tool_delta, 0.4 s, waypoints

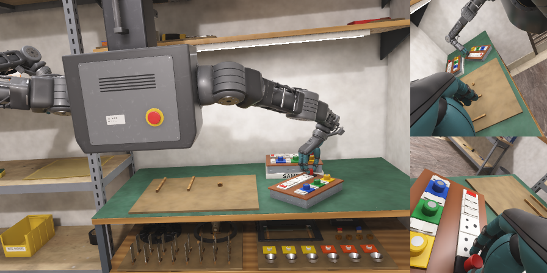R 408 467 1366, 0 100 -1, -95 0 -30, 16, tips 15 31 125, 24 63 126, 6 61 126, -10 40 66. L -539 119 1257, -1 100 2, -100 -1 -6, 96, tips 15 12 123, 21 -106 124, 4 -106 125, -13 -107 122. Base. Camera 538, -2 21 98, 100 8 0

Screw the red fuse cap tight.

R500500500500500500484t502518494i498487496m499491496r500500497 L500500500t500500500r500501500 B500500500
